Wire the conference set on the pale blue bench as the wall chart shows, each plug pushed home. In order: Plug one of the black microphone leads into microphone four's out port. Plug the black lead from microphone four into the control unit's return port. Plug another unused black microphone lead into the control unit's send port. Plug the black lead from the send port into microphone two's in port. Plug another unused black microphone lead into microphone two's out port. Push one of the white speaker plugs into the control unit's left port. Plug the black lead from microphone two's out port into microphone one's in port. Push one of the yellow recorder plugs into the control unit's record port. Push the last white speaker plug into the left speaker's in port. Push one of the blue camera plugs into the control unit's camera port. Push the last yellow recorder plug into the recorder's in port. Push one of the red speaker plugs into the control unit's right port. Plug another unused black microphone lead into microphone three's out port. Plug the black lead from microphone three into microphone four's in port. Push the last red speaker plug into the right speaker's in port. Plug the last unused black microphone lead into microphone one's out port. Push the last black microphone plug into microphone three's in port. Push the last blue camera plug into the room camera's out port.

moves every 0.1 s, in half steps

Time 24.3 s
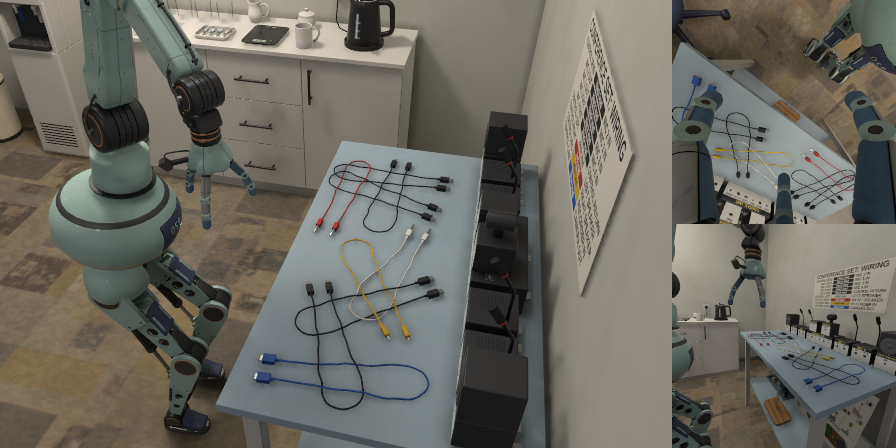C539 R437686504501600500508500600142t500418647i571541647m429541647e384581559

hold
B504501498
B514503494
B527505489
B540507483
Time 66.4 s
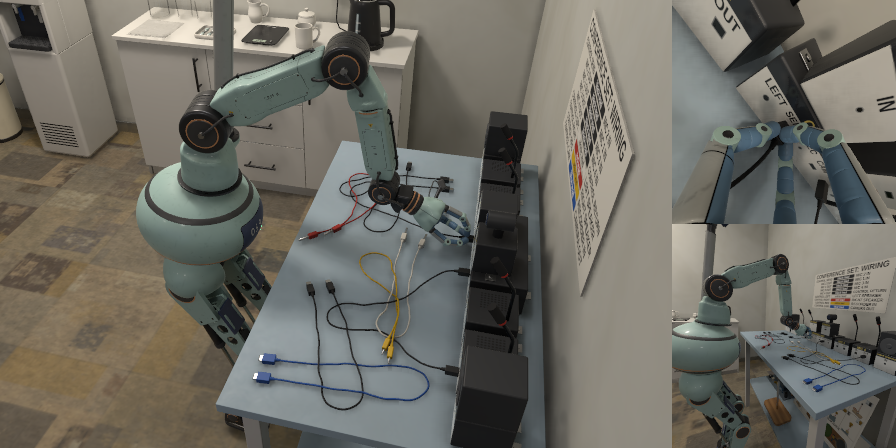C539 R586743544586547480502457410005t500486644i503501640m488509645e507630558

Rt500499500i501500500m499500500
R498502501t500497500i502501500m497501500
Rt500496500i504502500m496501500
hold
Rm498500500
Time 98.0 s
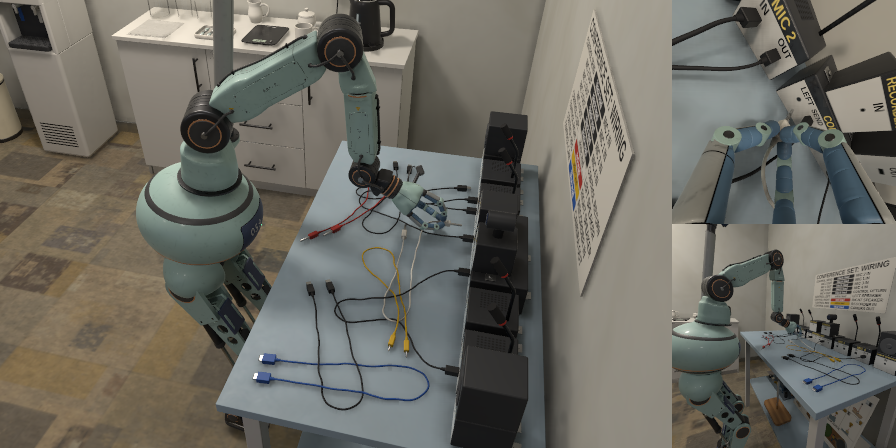C539 R574742557584551481506457410005t500486645i503502640m489507645e503624566

R528508497t500513493i495497497m514486489
R519506499t500511495i498499499m512487491
R510504497t500510495m511487492
R506502498i499499499
hold
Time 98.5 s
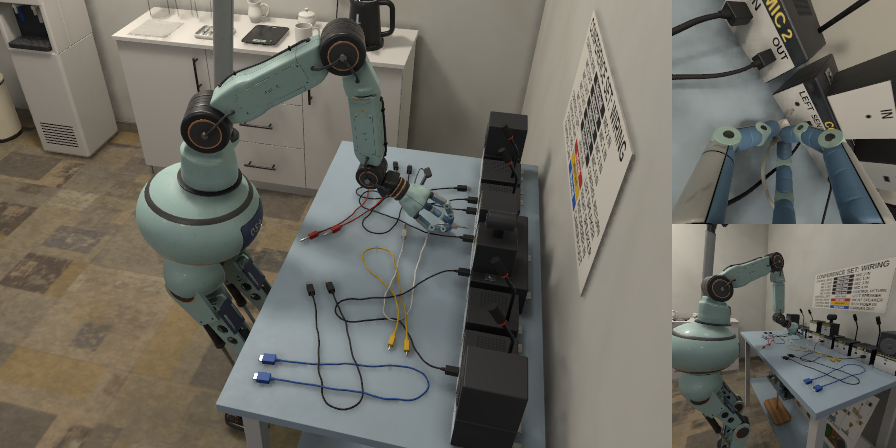C539 R577743557584551479504457410005t500485645i503502640m488507645e505626567

hold
hold
R503500500502502499500
R507500500500504497500
R510502497500504497500
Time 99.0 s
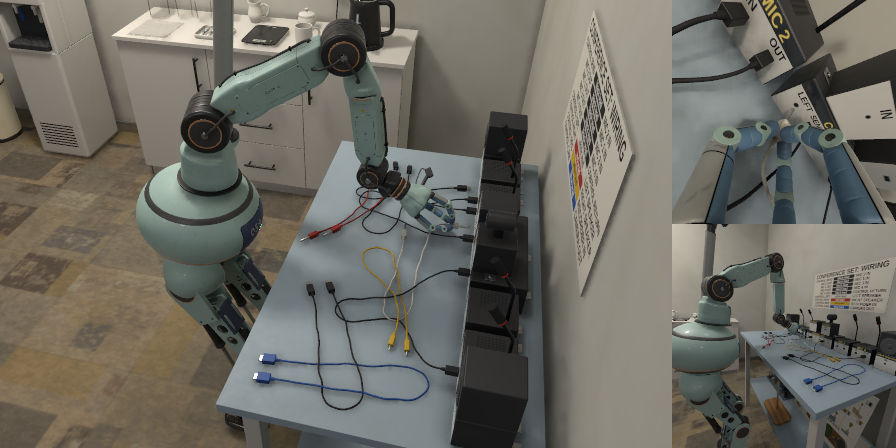C539 R578743557584550478502457410005t500485645i503502640m488507645e505627567

R510502497500504497500t500511495i499500500m511486491
R512502499500504497500
R512500499500502497500
R510500497
R510500497
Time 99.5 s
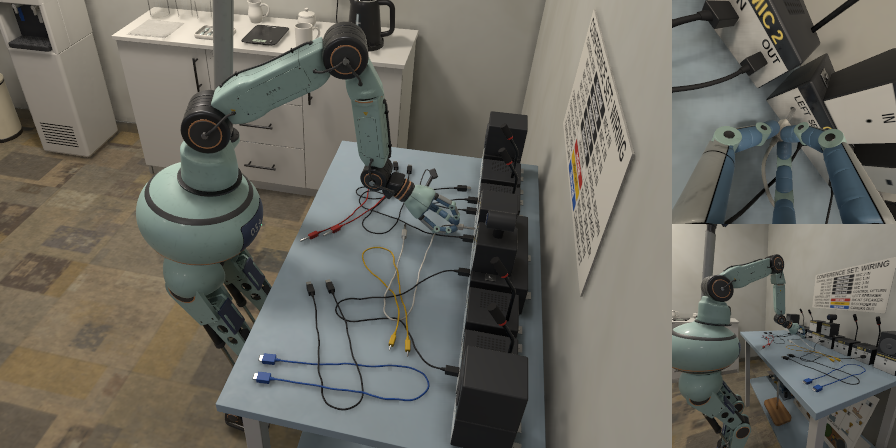C539 R581743556584548477499458409006t500486646i504502641m488507645e506629568

R512500499
R510500497
R510500497
R510500497
R512500496t500512494i500500501
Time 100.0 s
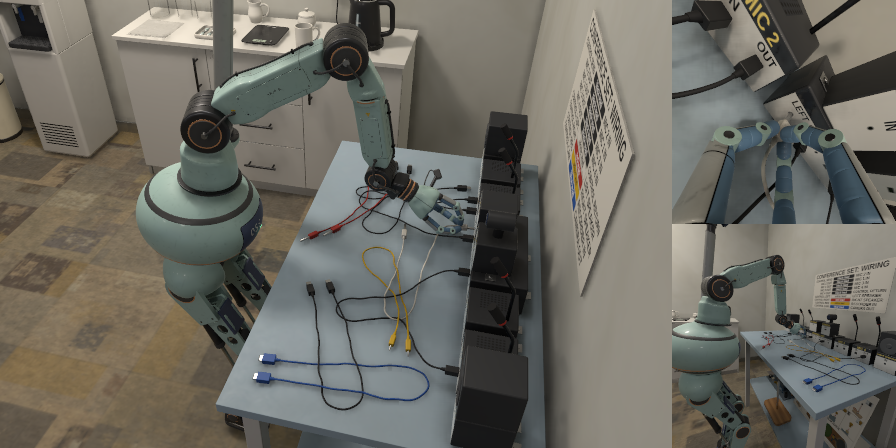C539 R584743555584548477499458409005t500486646i503502641m488507645e506629567

R514500495t500513493i498499499m513485489
R514500495t500516491i495497497m516483486
Ri493496495m517483485
R504500499i494497496
hold
